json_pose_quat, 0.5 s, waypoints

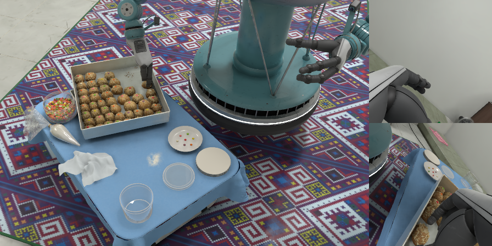R 192 -343 51, 0 0 -100, 84 55 0, 26, tips 15 18 124, 15 75 125, 6 44 74. L 371 97 358, 31 -95 2, -95 -31 -1, 96, tips 15 12 123, 21 -106 124, 4 -106 125. Camera 1102 39 851, -67 -18 -72, -28 96 2
{"right": {"position": [0.192, -0.343, 0.051], "rotation": [0.000, 0.476, 0.879, -0.001], "gripper": 0.026, "thumb": [0.015, 0.018, 0.124], "index": [0.015, 0.075, 0.125], "middle": [0.006, 0.044, 0.074]}, "left": {"position": [0.371, 0.097, 0.358], "rotation": [0.416, 0.565, -0.415, 0.579], "gripper": 0.096, "thumb": [0.015, 0.012, 0.123], "index": [0.021, -0.106, 0.124], "middle": [0.004, -0.106, 0.125]}}

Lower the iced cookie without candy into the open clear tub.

{"right": {"position": [0.191, -0.344, 0.044], "rotation": [-0.003, 0.483, 0.875, -0.002], "index": [0.016, 0.075, 0.125], "middle": [0.006, 0.044, 0.075]}, "left": {"rotation": [0.416, 0.565, -0.416, 0.578]}}
